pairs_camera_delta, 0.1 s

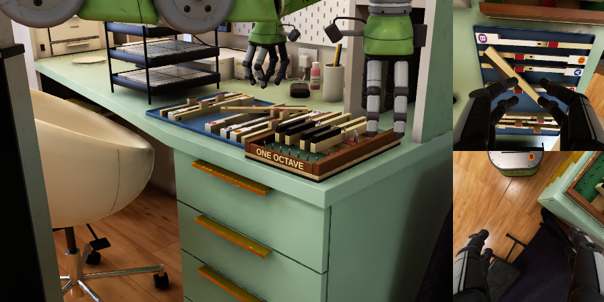R 238 -57 795, 3 94 35, 19 -35 92, 126, tips 18 -74 147, 18 74 147, -18 74 147, -18 -74 147. L 97 -179 1295, -4 92 39, -72 25 -65, 33, tips 18 25 147, 18 -25 146, -18 -25 146, -18 24 147. Base. Camera 407, -3 -94 -35

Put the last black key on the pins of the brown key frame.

R: position x=+0 y=+0 z=+0 rotation rx=+0.0 ry=+0.0 rz=-0.1 | L: position x=-25 y=-1 z=+14 rotation rx=-0.7 ry=-15.9 rz=-7.4 grip=+1 thumb thumb_x=+0 thumb_y=+0 thumb_z=+0 index index_x=+0 index_y=+0 index_z=+0 middle middle_x=+0 middle_y=+0 middle_z=+0 ring ring_x=+0 ring_y=+0 ring_z=+0 | base forward=+0 left=+0 turn_left=+0.0
